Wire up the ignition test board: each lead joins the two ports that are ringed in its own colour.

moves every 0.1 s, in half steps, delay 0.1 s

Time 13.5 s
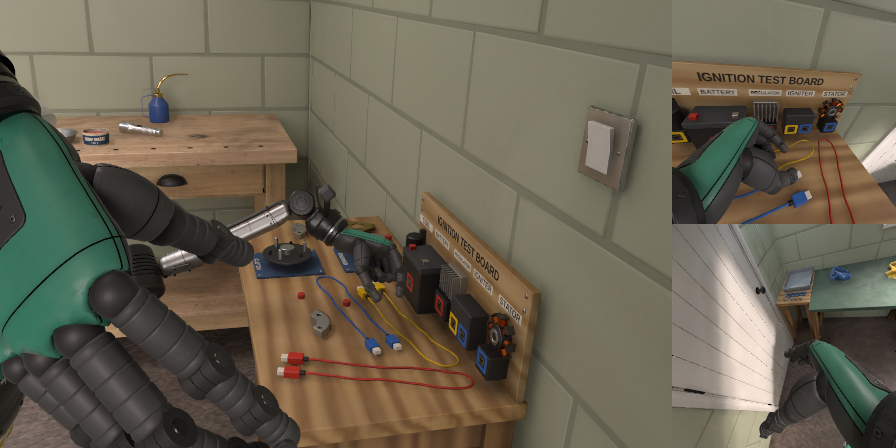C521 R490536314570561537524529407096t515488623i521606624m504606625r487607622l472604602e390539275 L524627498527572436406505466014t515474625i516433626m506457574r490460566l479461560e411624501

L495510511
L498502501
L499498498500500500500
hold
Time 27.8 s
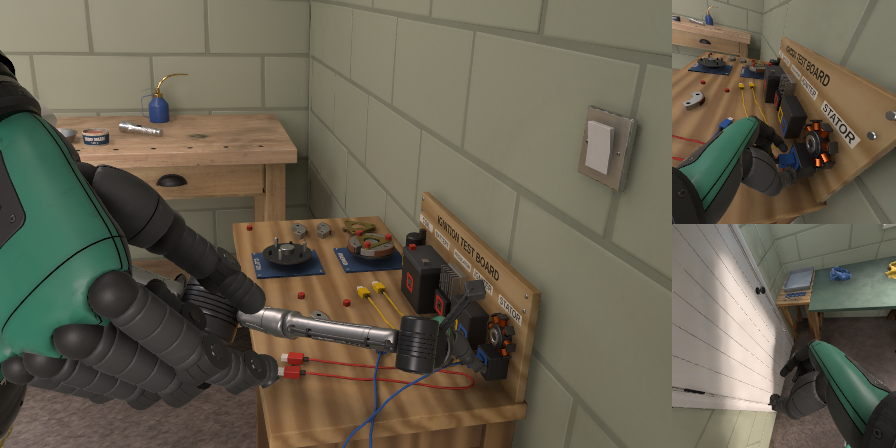C521 R490536314570561537524529407015t515525625i515566625m507544574r490540566l479540560e390539275 L557635462571566525531502405015t514474624i515431625m507457570r490459561l478460555e455615460

Ri499506501m500500501 L486478497m500499502r500500502l501501503
L474462498500502500500r500500502l500500502
L462454508500510500500r500500502
L451456523498520501500m500500501r500500502e463512578
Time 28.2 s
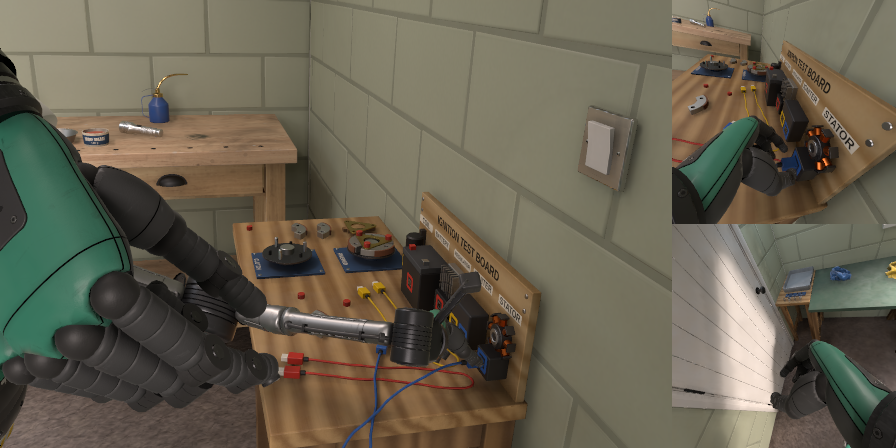C521 R490536314570561537524529407015t515525625i515567625m506544574r490541566l478539560e390539275 L554631461571566524531502405015t514474624i515432625m507457573r490459563l479462558e454616463

L441460541497528502500r500500502e447512600
L434466556498532504500l500500501e429508610
L431472565499536503500
L432474567499536503500
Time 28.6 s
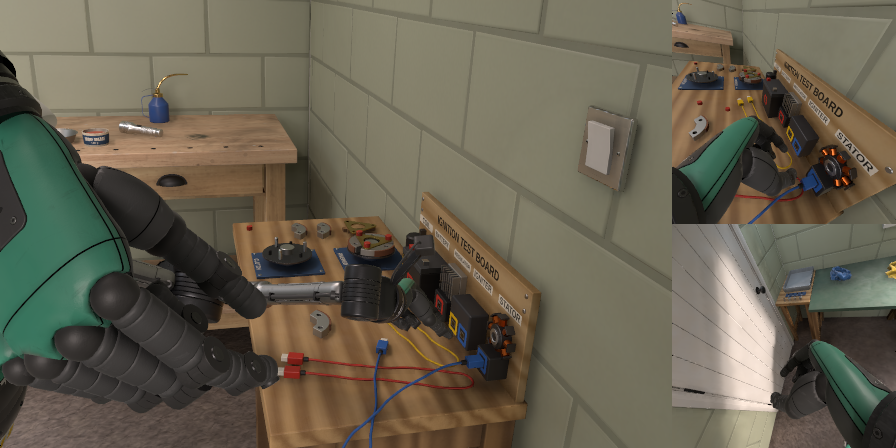C521 R490536314570561537524529407015t515526625i515568625m507544574r490541566l478539560e390539275 L542623468573567510513501401015t514474624i515432625m507457574r490459566l479461559e443619482

L433478569498536504500
L434478570498536504500
L435480572499536503500e380432594
L438482570499534503500e376400585
